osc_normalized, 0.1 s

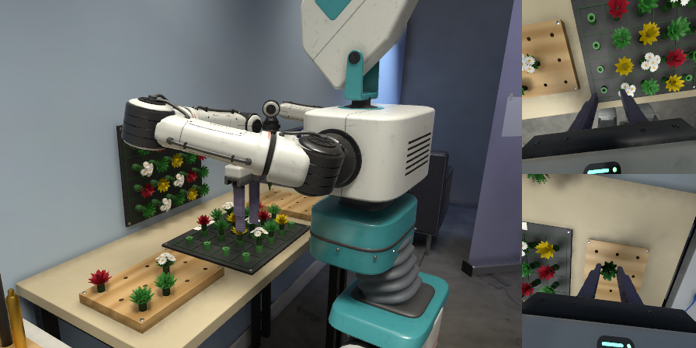R 536 -297 109, 1 0 -100, 10 -99 0, 37. L 319 106 108, 0 0 -100, 10 -100 0, 53. Base. Camera -281 837 489, 58 -77 -25, -80 -60 0

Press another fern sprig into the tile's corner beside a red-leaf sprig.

[-0.107, 0.081, 0.007, 0.000, 0.000, 0.000, 0.46, 0.005, 0.142, -0.005, 0.000, 0.000, 0.000, 0.18, 0.000, 0.000, 0.000]
